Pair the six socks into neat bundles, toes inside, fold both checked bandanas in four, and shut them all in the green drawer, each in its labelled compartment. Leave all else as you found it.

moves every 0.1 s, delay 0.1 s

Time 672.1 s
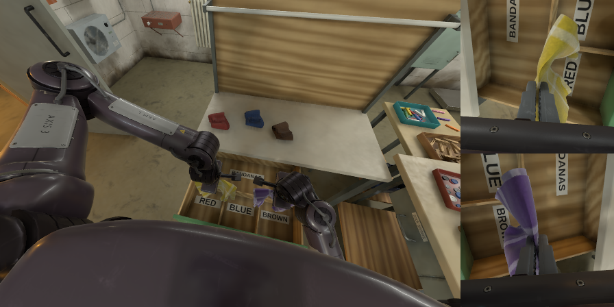C556 R538646304506595530519469593004e561620206 L480646316507595530481531407004e413547318 E512556

R500517500 L501516501501500500500
R501516503501500500500 L501516503
R501515505 L501516505501500500500
R501515506502500500500 L501515506
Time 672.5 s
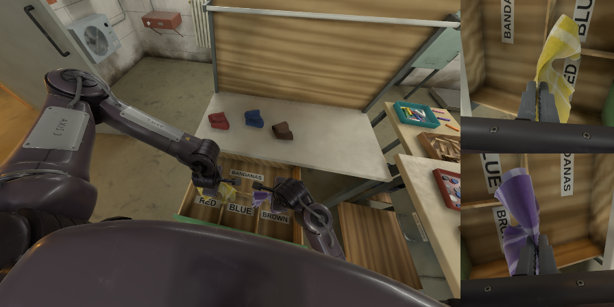C556 R538654304506595531519468593004e568619206 L480654316506595531481532407004e415551319 E512556

R501514507 L501514506502500500500
R502514507502500500500 L502514507
R502513508 L502513507502500499500
R502512509501500500500 L502511509
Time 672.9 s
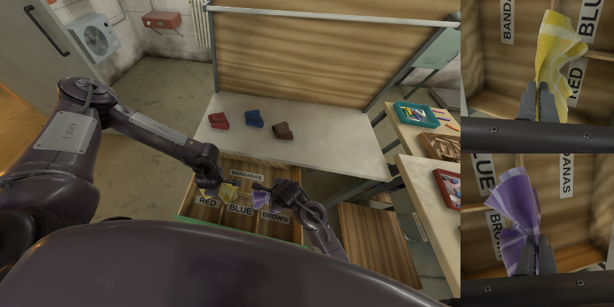C556 R539661307507594533519466592004e574618209 L480661319506594533481533408004e416555319 E512556

R501510510502500500500 L501510510
R502509511 L502509511502500500500e505503501
R503509511502500499500 L503508511
R502508511 L503508511502500499500e500506499
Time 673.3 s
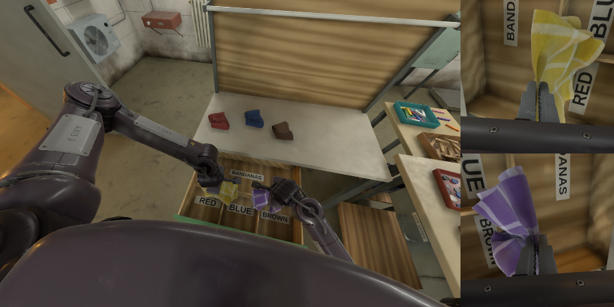C556 R540666312507594535519465592004e577618213 L481666324507593535481536408004e417557319 E512556

R502508512502500500500 L502508511502500499500e495512496
R502508512502500500500 L502508512e496510498
R502508511502500500500 L502508512502500500500e500507500
R503507511502500500500 L503507512502500499500e503504500
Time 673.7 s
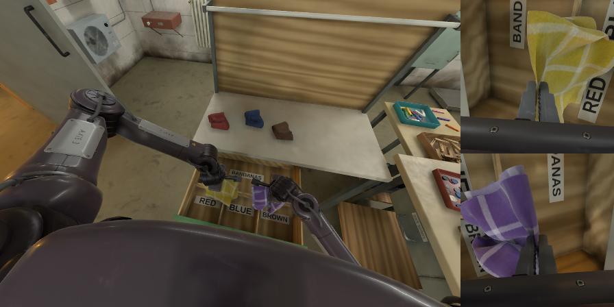C556 R541670318507593537519462591004e580617218 L482670329507593537481538409004e416561318 E512556

R502506510 L502507510502500499500
R502506508501500499500 L502505508
R501504506 L501503505501500500500
R501502504501500500500 L501502503
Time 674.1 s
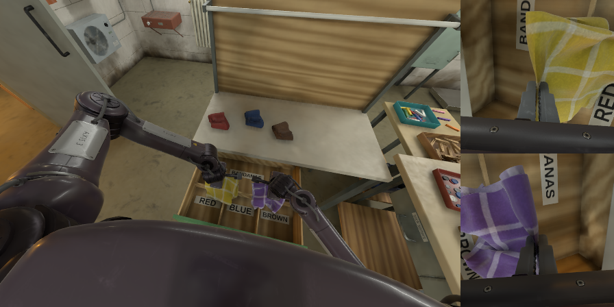C556 R541673322508592539519460590004e581617222 L483673334508592539482540410004e417562318 E512556

L500501501
hold
hold
hold
R500500500 L500500501
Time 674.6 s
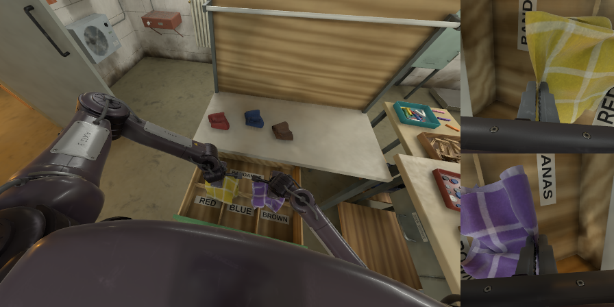C556 R542674324508592539519460590004e581617223 L483674335508592540482540410004e418563318 E512556

R500502502501500500500 L500501503501500500500
R501503505 L501503504
R501504507 L502505506
R501506508501500499500 L502506508501500500500
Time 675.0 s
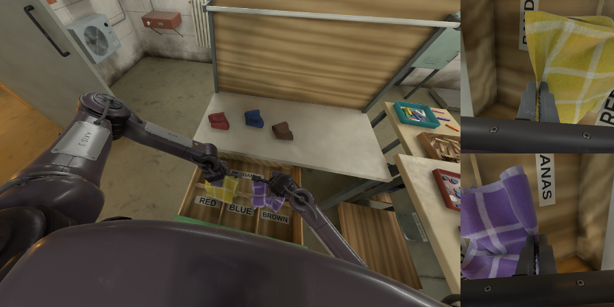C556 R542675325508591540519459589004e582617224 L484675337508591540482541411004e418563318 E512556

R502507508 L501507509
R502507509502500500500 L501507510502500499500
R501507510 L502507510e501508498
R502506510501499499500 L502507509e501509498
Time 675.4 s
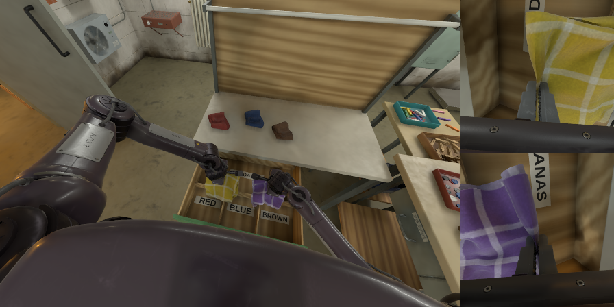C556 R543678329508591542519458589004e582617228 L484678341508591541482542411004e420565318 E512556

R501506510501499499500 L501507510501500500500e501509498
R502507509502500500500 L502507510e502507499
R502508509 L502507509501500499500
R502508509501500500500 L502507509502500499500
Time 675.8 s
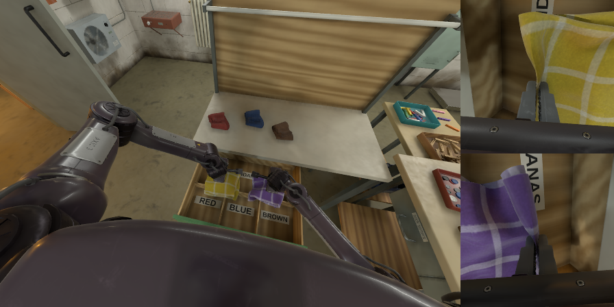C556 R543681333509590543517456588004e582617232 L485681345509590542482543412004e420569317 E512556

R501507509 L501508509502500500500
R501507509501500499500 L501508509
R502507509502500499500 L502508509501500500500
R502508509 L502507509
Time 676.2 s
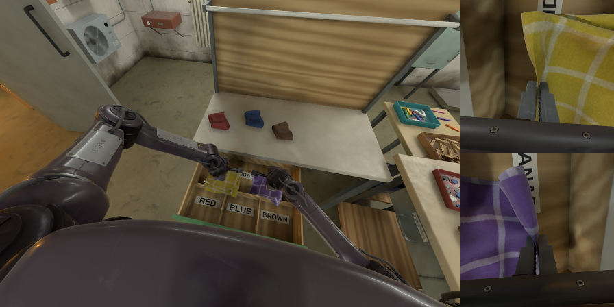C556 R544685338509589544517455588004e581617236 L486685350509589544482545413004e422571317 E512556

R502508509501500500500 L502507508502500500500
R502507508501500500500 L502507508
R501506506501500500500 L501506506
R500503504501500500500 L501503505
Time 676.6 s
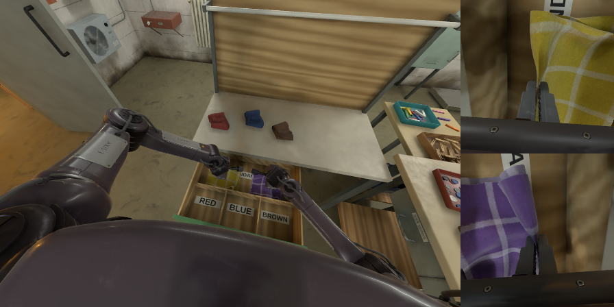C556 R545689342510589545517454587004e580617239 L487689353509588546482547413004e425573317 E512556

R500502502 L500502503501500499500
hold
hold
hold
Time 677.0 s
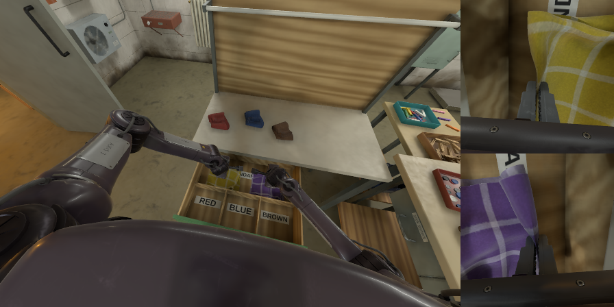C556 R545691344510588546517453586004e579617240 L487691356510588546482547414004e426574316 E512556

R501499499
hold
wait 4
R500500500 L500500500
R500501501501500500500 L500501500
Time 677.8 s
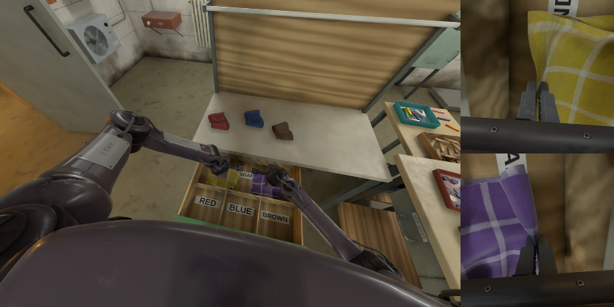C556 R545690344510588546517453586004e579617240 L487691356510588546482547414004e426574317 E512556

R500502501 L501502501
R501502501 L501502502
R501503502501500500500 L501503502501500500500
R500503503 L501503502
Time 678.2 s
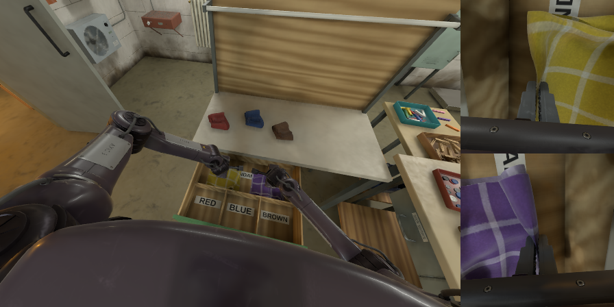C556 R546691344509588547517452586004e579617241 L487691356510588546482547414004e426575316 E512556

R500503503501500500500 L500504502501500500500
R501504503 L500503503
R501504502501500499500 L500503502501500500500
R500503502 L501503502
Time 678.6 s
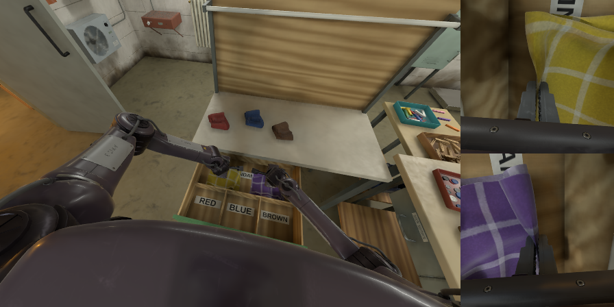C556 R546693346510587548517451586004e578617242 L487693358510588547482548414004e428576316 E512556

R500504502501500500500 L501504502501500500500e500509496
R500504502 L501504502
R501504502501500500500 L499504502501500500500
R501503502 L500504502
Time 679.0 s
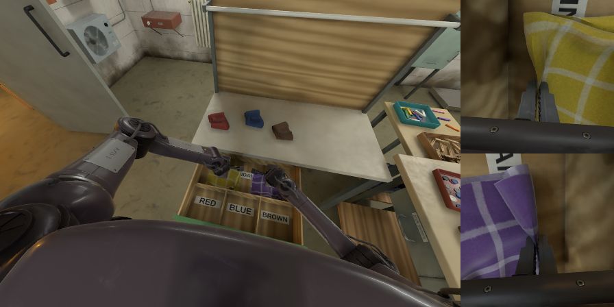C556 R546696347510587549517450585004e578617243 L488696359510587548482549415004e428579315 E512556

R501503502501500500500 L500504501501500500500
R501504501 L501503501
R500504501 L500503501
R500502501 L500503501
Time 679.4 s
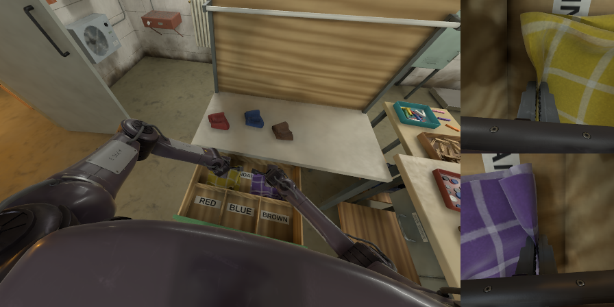C556 R547698348510586550517449584004e577617244 L488698360510587549482550415004e429580314 E512556

R500501500
L500500500
R499500499
hold
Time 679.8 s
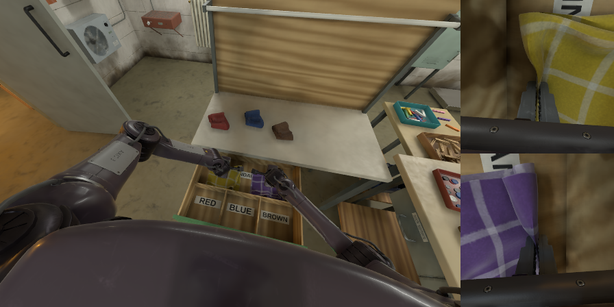C556 R547699349510586550517449584004e576617245 L488699361510587549482550415004e430581314 E512556

hold
hold
R500499499501500500536 L500499499500500499536
hold
R500499499 L499499499501500500500
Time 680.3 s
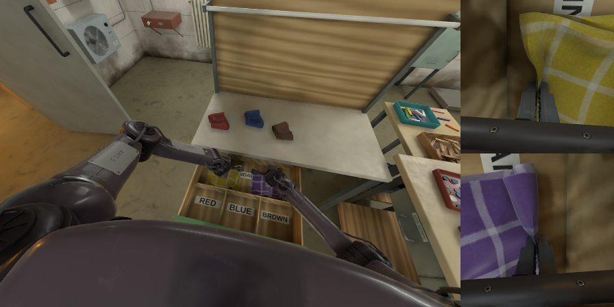C556 R546699349510586550517449584004e576617245 L488699361510587549483550415004e430581314 E512556

hold
hold
hold
hold
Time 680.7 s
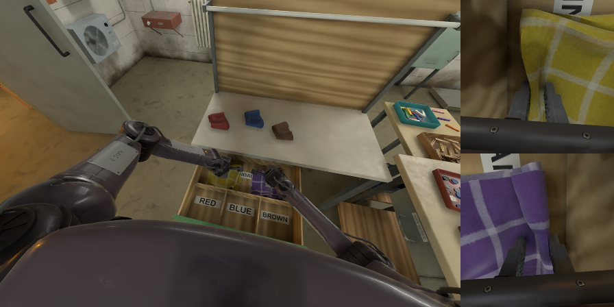C556 R546698349510586551517448584036e576617245 L488699361510586550483551416025e430581314 E512556

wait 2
R500500499
R500499499 L499500498
L499499498
R500498499
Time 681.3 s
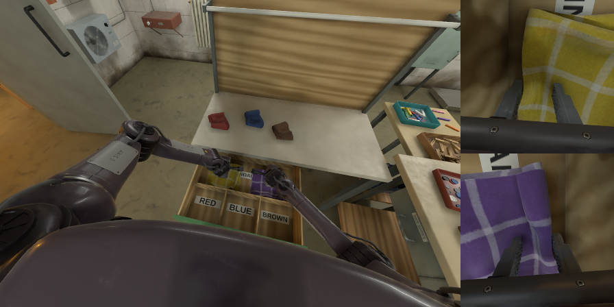C556 R546698349510586550517449584039e577617245 L488698361510586550483551416039e430581314 E512556

R500497498 L500498499
R500497499 L500497499
hold
R500498500 L499498500
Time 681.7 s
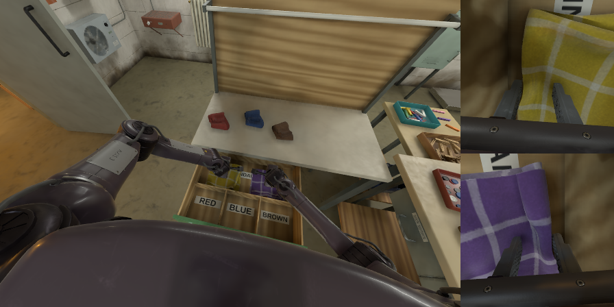C556 R546698349510586550517449584040e577617245 L488698360510586550483551416040e429581314 E512556

R500498499
R500498499 L500498499
hold
hold
